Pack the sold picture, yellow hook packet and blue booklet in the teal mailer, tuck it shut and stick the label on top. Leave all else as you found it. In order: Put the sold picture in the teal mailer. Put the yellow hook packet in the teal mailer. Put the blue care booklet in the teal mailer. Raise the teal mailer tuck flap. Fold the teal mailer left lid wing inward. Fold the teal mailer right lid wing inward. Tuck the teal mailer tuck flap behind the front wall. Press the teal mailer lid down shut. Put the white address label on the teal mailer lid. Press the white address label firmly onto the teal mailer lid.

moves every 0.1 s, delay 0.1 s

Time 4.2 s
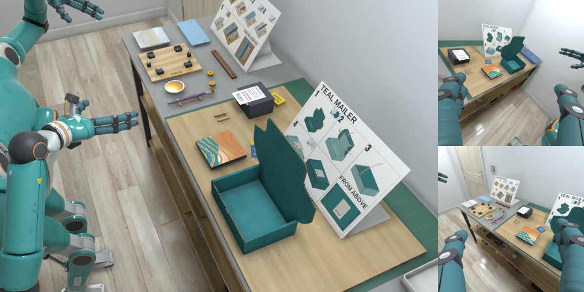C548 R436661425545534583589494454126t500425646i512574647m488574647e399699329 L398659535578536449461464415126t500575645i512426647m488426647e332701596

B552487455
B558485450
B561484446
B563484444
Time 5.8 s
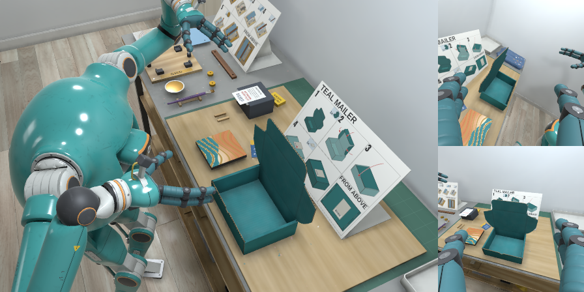C548 R484661378574534558563494423126t500425646i512574647m488574647e411699306 L492658494551536422431464438126t500575645i512426647m488426647e452701579

hold
hold
hold
R500500500t500498499i500502499m500502499 L500500500
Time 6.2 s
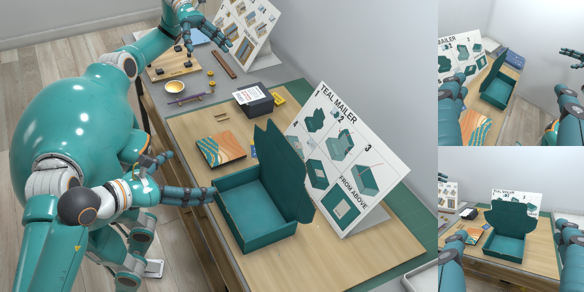C548 R485661378574534558563495423126t500425646i512574647m488574647e411699306 L493659494551536422431463438126t500575645i512426647m488426647e452701579

Rt500491495i500509496m500509496
Rt500482488i500519489m500519489
Rt500477483i500524484m500524484
Rt500482485i500520486m500520486
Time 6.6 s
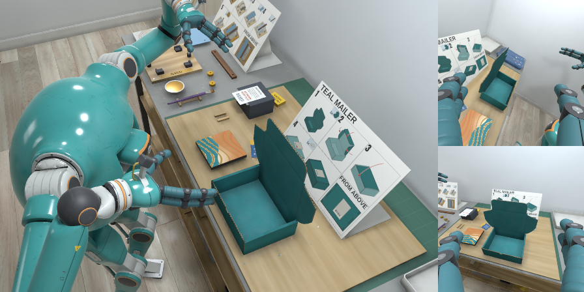C548 R485661378574534558563495423126t500413638i512586640m488586640e411699306 L493659494551536422431463438126t500575645i512426647m488426647e452701579

hold
hold
hold
hold
